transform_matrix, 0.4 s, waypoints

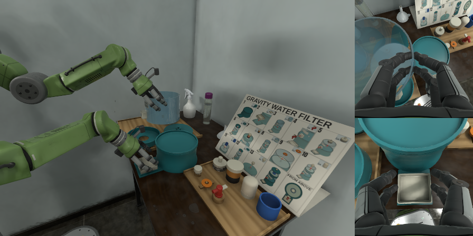R 458 -125 41, 60 -18 -78, -27 -96 2, 72, tips 18 -44 147, 18 44 146, -18 46 147, -18 -45 146. L 574 -65 230, 50 -36 -79, -58 -82 0, 0, tips 18 4 145, 18 -7 145, -18 -7 145, -18 5 145. Base. Camera 189 -596 471, 61 67 -42, 74 -67 1
right matrix: 0.750 -0.269 0.604 0.458 -0.198 -0.963 -0.183 -0.125 0.631 0.018 -0.776 0.041; gripper: 0.072; thumb: 0.018 -0.044 0.147; index: 0.018 0.044 0.146; middle: -0.018 0.046 0.147; ring: -0.018 -0.045 0.146
left matrix: 0.646 -0.577 0.500 0.574 -0.454 -0.817 -0.355 -0.065 0.614 0.003 -0.790 0.230; gripper: 0.000; thumb: 0.018 0.004 0.145; index: 0.018 -0.007 0.145; middle: -0.018 -0.007 0.145; ring: -0.018 0.005 0.145
base: 0.000 0.000 0.000

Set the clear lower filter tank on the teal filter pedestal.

right matrix: 0.745 -0.268 0.611 0.457 -0.199 -0.963 -0.180 -0.126 0.637 0.012 -0.771 0.038; gripper: 0.073; middle: -0.018 0.026 0.145; ring: -0.018 -0.028 0.146
left matrix: 0.641 -0.571 0.512 0.574 -0.450 -0.821 -0.351 -0.065 0.621 -0.005 -0.784 0.231; thumb: 0.018 -0.029 0.119; index: 0.018 0.040 0.102; middle: -0.018 0.040 0.101; ring: -0.018 -0.043 0.101
